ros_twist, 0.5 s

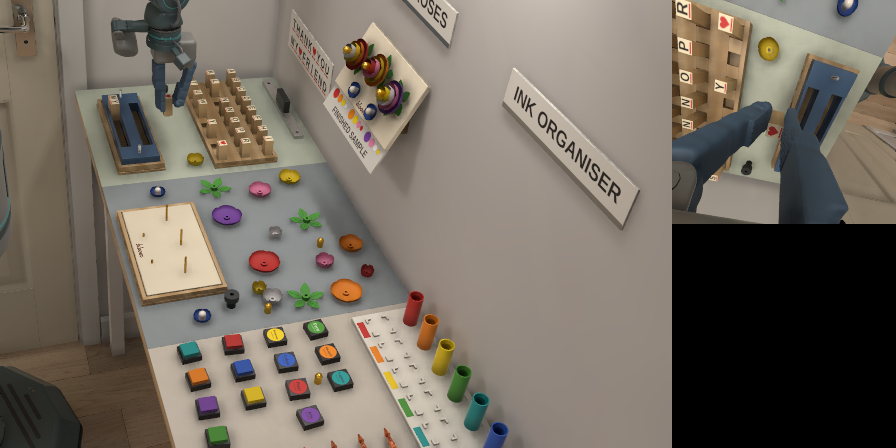R 513 -3 953, 0 -1 -100, -96 28 0, 17. Base. Camera -222 -1349 1886, 54 57 -62, 79 -60 13

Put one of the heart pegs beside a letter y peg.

twist: {linear: {x: -0.128, y: 0.144, z: -0.018}, angular: {x: 0.01, y: 0.01, z: 0.02}}
gripper: {position: 0.000}
cmd_vel: {linear: {x: 0.000, y: 0.000}, angular: {z: 0.000}}
